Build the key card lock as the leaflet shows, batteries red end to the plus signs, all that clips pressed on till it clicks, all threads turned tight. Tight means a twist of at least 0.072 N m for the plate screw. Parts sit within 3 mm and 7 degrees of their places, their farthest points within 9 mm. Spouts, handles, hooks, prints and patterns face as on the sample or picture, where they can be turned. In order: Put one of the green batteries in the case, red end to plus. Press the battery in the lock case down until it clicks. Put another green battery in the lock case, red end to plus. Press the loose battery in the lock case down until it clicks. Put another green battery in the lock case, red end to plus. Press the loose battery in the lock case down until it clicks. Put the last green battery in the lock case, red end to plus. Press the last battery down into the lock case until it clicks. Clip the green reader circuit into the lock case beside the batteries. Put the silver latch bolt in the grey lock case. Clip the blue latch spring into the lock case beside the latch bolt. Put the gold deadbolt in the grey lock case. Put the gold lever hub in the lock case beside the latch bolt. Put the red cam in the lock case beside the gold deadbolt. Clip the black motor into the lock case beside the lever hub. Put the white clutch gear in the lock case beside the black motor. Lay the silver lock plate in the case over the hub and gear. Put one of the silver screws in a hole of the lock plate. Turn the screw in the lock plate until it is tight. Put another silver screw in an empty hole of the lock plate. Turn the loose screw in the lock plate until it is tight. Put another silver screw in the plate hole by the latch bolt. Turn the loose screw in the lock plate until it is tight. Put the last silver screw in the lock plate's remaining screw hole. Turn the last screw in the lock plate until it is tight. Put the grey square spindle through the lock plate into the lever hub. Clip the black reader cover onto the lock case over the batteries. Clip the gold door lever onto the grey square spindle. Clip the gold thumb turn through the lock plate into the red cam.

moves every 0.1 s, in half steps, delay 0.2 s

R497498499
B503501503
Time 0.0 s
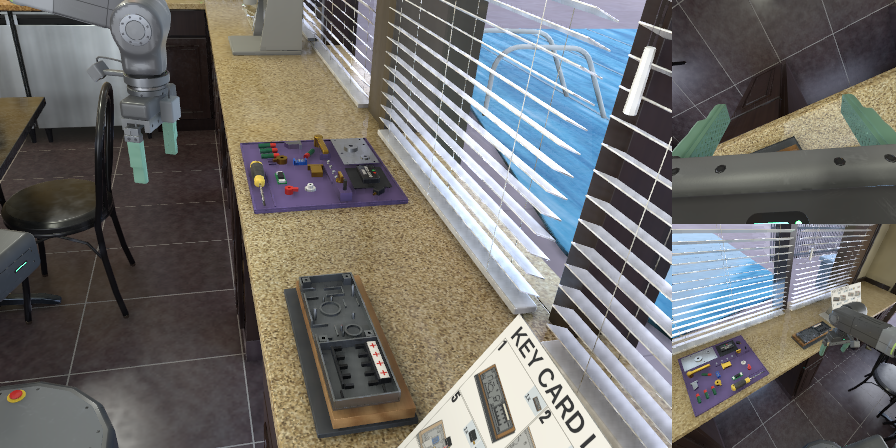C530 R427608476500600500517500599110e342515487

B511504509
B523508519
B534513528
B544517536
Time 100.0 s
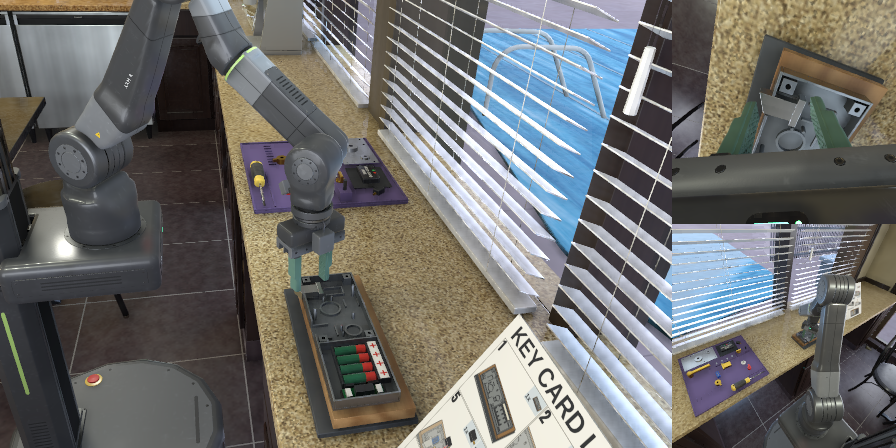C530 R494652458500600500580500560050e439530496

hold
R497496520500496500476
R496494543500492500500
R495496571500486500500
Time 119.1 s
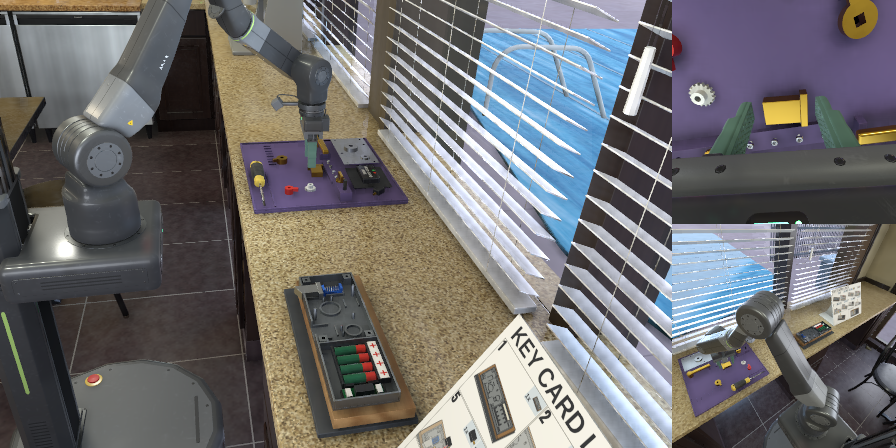C530 R490657596500600500486500599060e432535563

R499526498
R499520498
R499512498
hold
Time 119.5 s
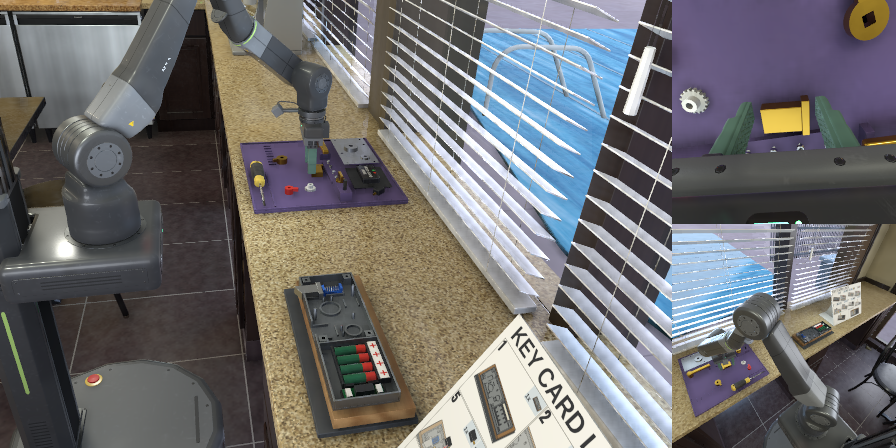C530 R490662596500600500486500599060e433538565

hold
hold
R497498499500502500460
R497498499500502500460
R499498498500500500460
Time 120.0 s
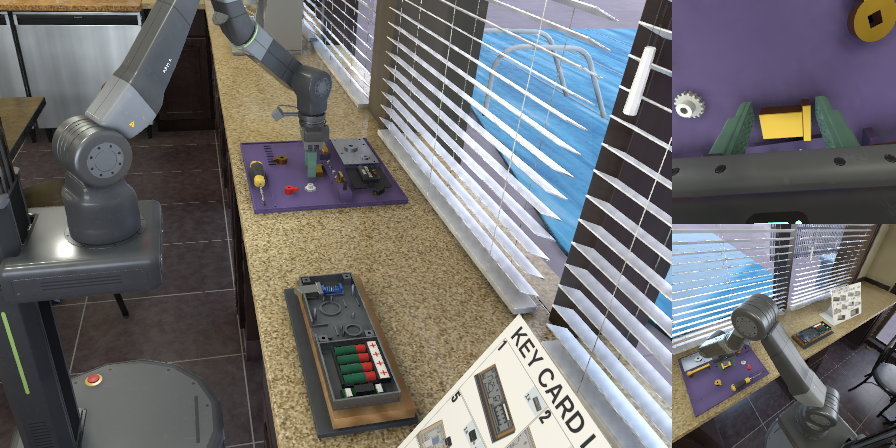C530 R490664596500600500487500599060e434538565

hold
R499500498500500500490
R499500498500500500490
R499500498500500500490
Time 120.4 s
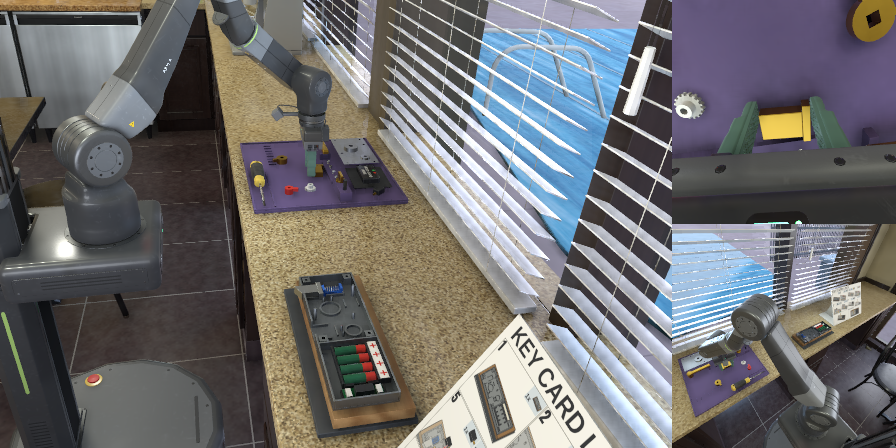C530 R490664597500600500487500599049e434538566

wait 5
R498482496
R498466496
R500450491500506500500
R499442478500512500500
R500444448500520500500
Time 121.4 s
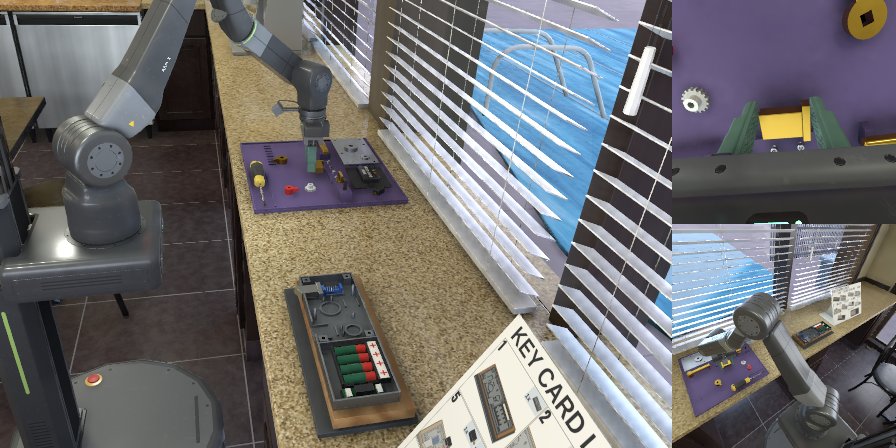C530 R490658596500600500489500599049e432536563

R502452419502524499500
R504468398502528499500
R504484389500528500500
R503496387498528501500
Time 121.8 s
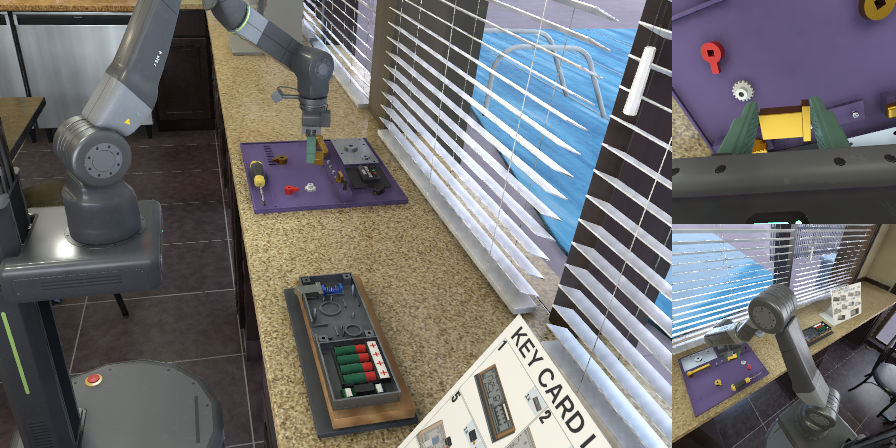C530 R491649584500600501503499600049e429530555

R502498385497530499500
R504498384499530498500
R502496385499528498500
R502498385500528500500
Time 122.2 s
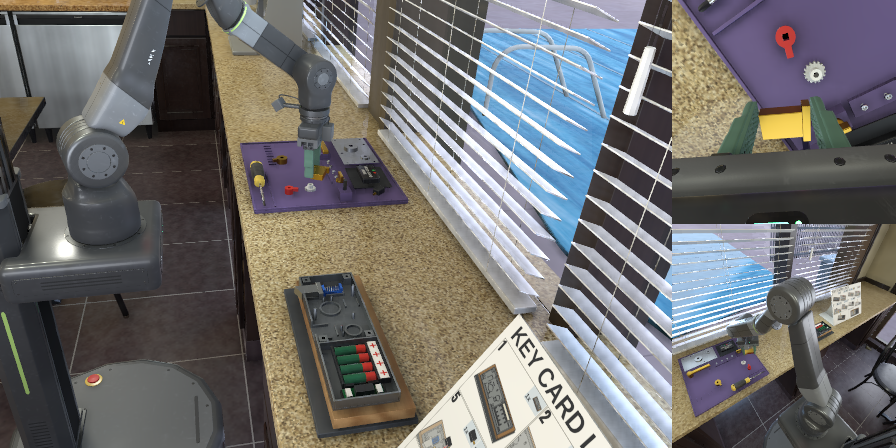C530 R493648556500600501528499596049e428525540

R502498385498530501500
R505498386498530501500
R505498386499528498500
R502498385499528498500
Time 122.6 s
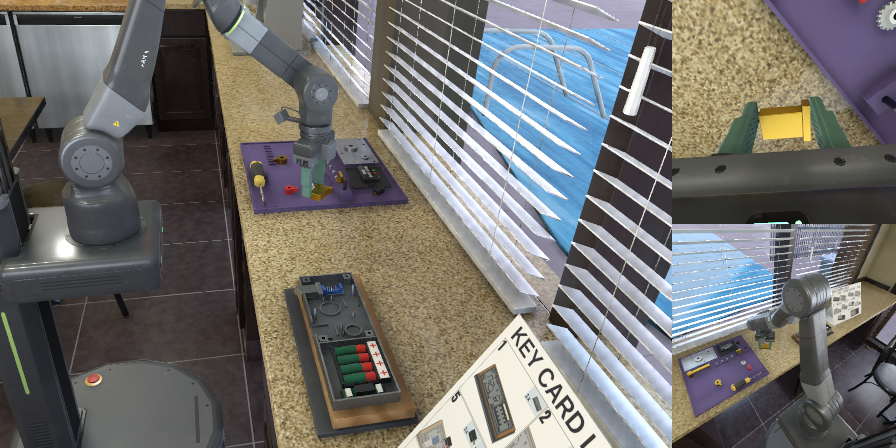C530 R494648535500600500546500589049e429523532

R502498385497528499500
R503498387498530501500
R506498388500530500500
R505498386499528498500
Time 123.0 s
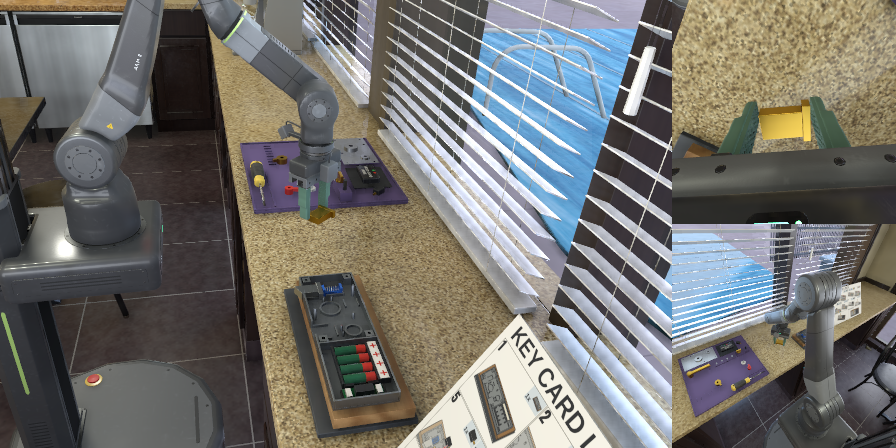C530 R495648507500600500566500575049e431523519

R503498387497528499500
R503498387498528501500
R505498386498530501500
R505498386499530498500
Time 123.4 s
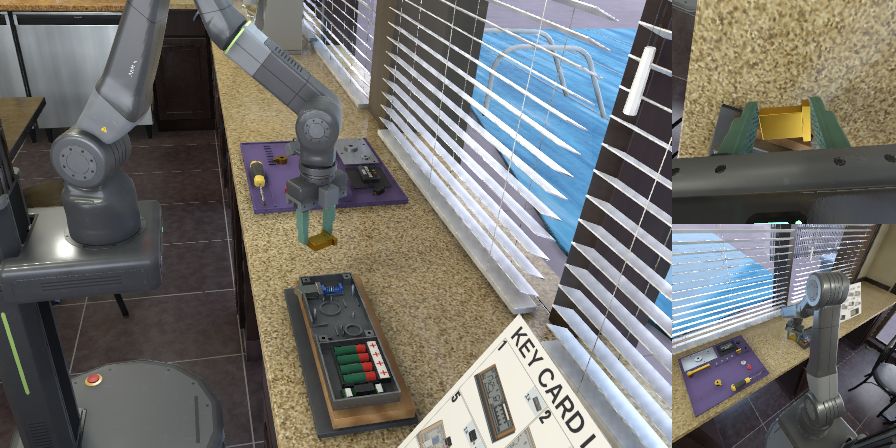C530 R496648482500600501580500559049e435526508

R504496389499528498500
R503498392498528501500
R503498394498528501500
R503500403499524498500
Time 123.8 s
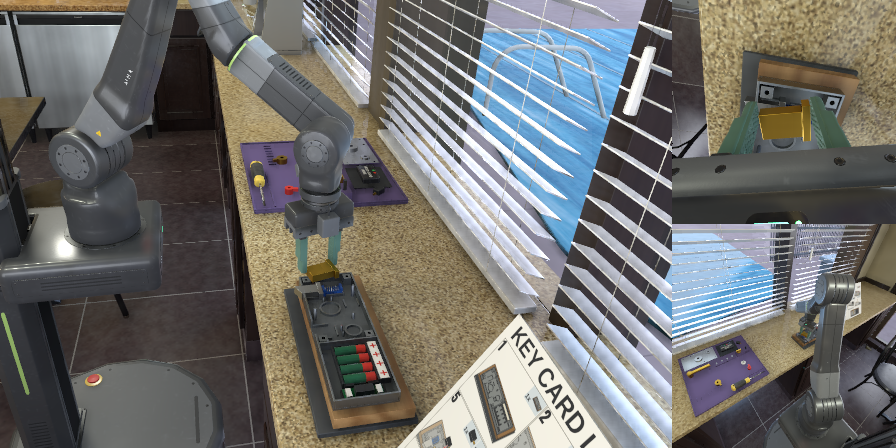C530 R498648458500600501591500540049e439530496

R501502418499522498500
R501504434498518501500
R500506450498514501500
R498512471499508498500
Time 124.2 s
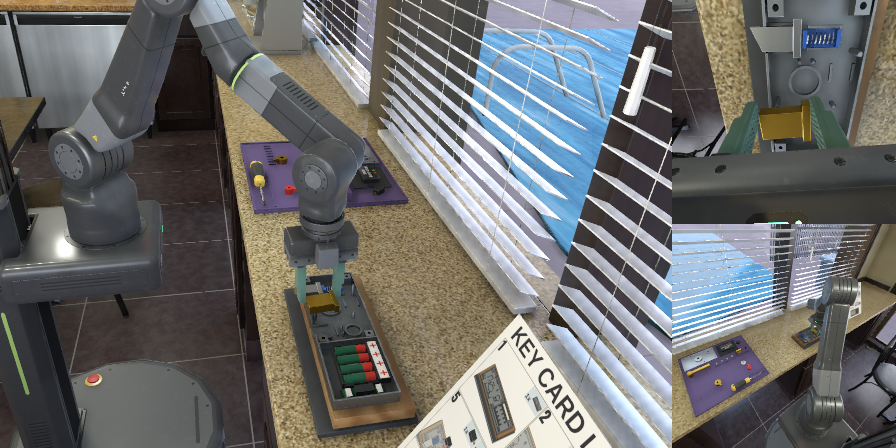C530 R499649439500600500597500524049e442535486

R499514489499504498500
R498510501
hold
hold
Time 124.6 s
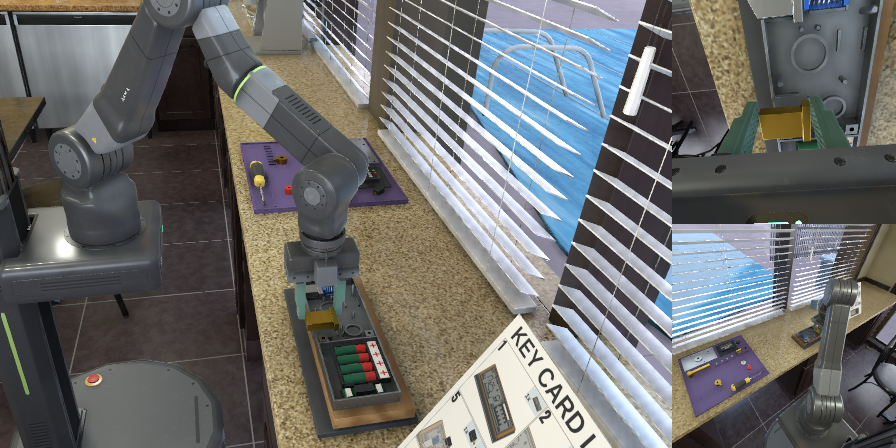C530 R499653435500600500598500520049e444537484

R498496501
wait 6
R496496505
hold
R497498504
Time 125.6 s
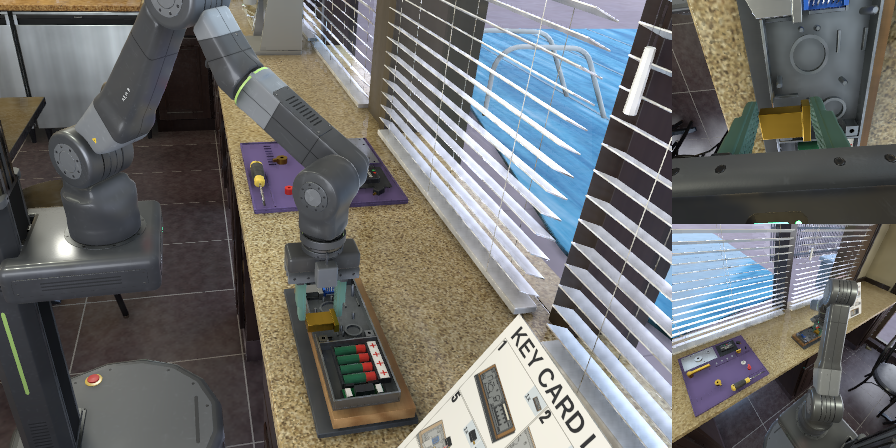C530 R499653435500600500598500521049e444537484

hold
hold
R498502501
R498508501
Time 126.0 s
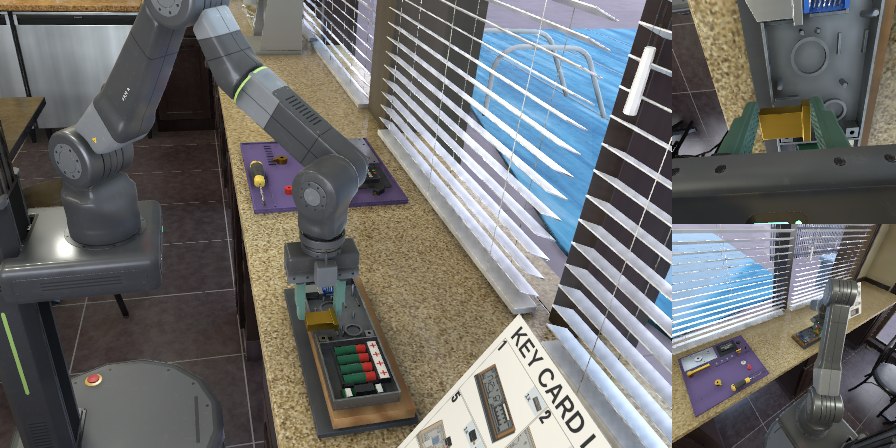C530 R499653436500600500598500521049e443537484

R498512501
R498514501
R498514501
R496514502
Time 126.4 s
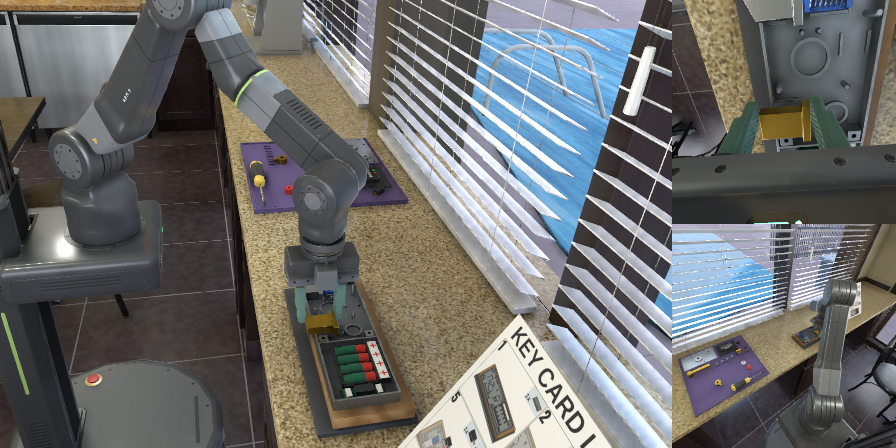C530 R499655435500600500598500521049e444538483

hold
R498500501
hold
hold
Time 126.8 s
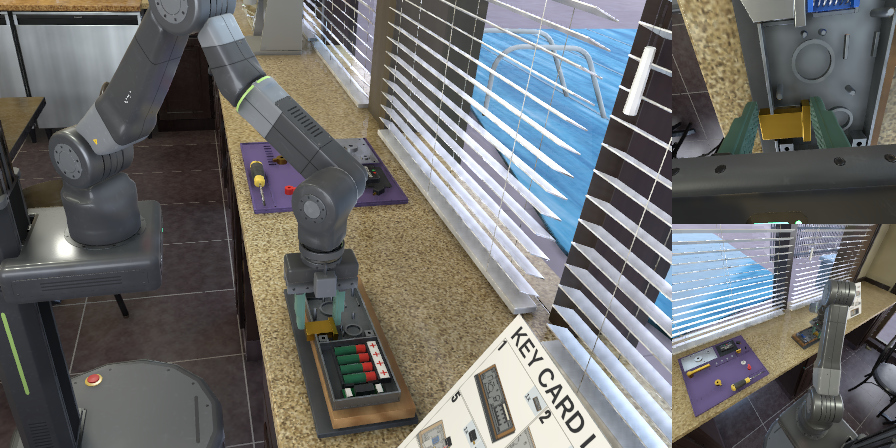C530 R499658436500600500598500520049e446539483

R498500501500500500510
R498500501500500500505
hold
hold
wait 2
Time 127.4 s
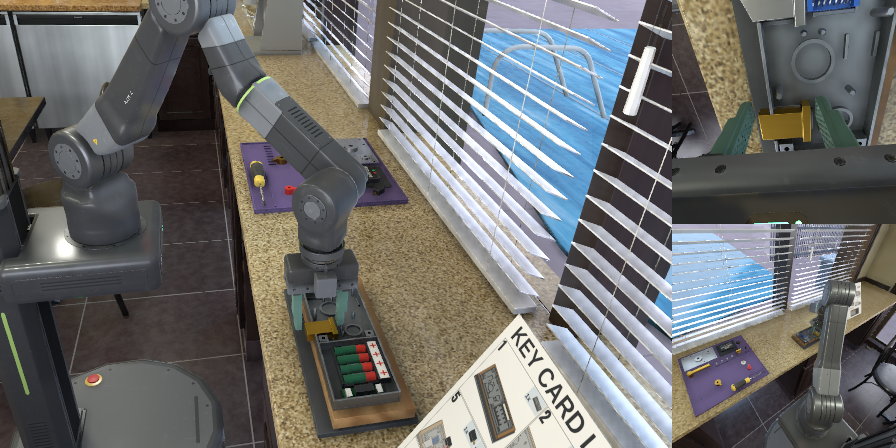C530 R499658435500600500598500521054e446539482

hold
hold
R496476502
R496458502
R496466502
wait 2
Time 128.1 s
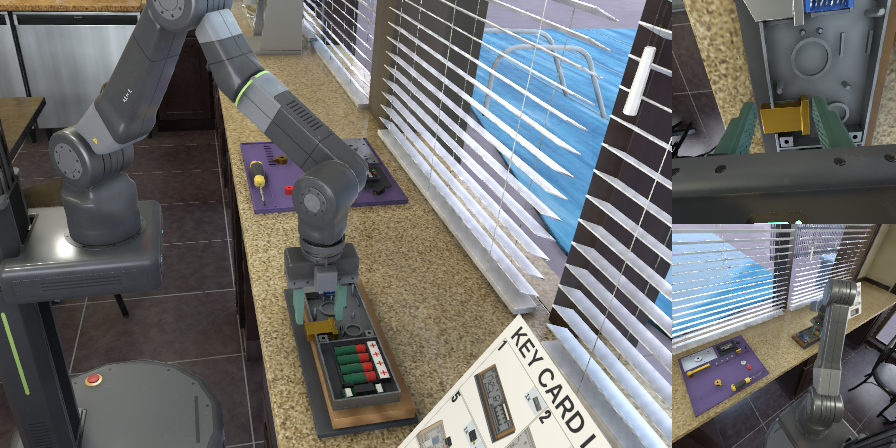C530 R499653435500600500598500521054e443537484

hold
R497492520500496500486
R492488540500488500500
R489488565500480500500
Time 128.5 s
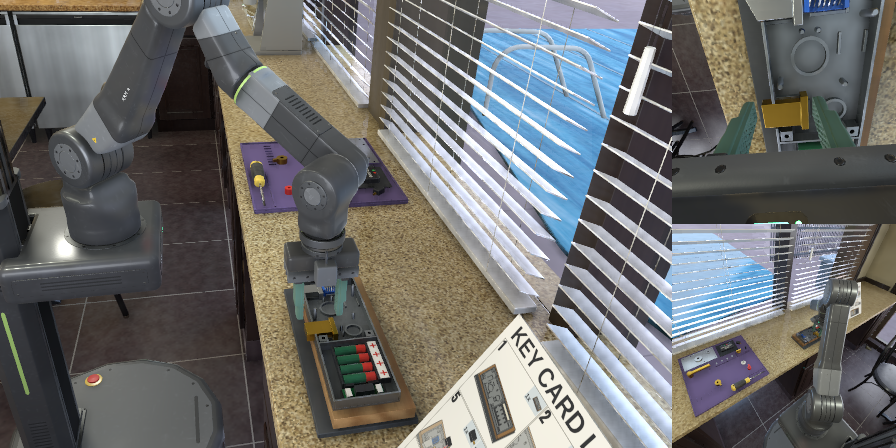C530 R499652435500600500598500521054e443537484

R485492583500476500500
R484496597500472500500
R481498605500468500500
R480498608500466500500
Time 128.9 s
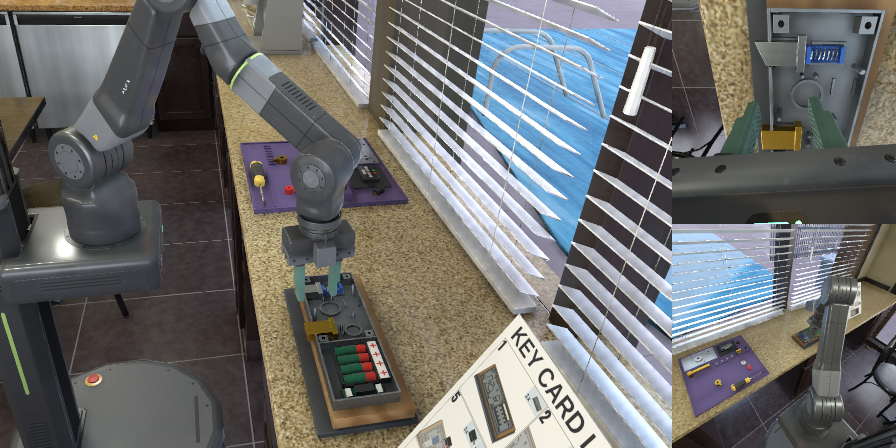C530 R496650451500600500593500535040e439531494

R480498608500468500500
R482498607502468499500
R482498607502468499500
R480498608500466500500
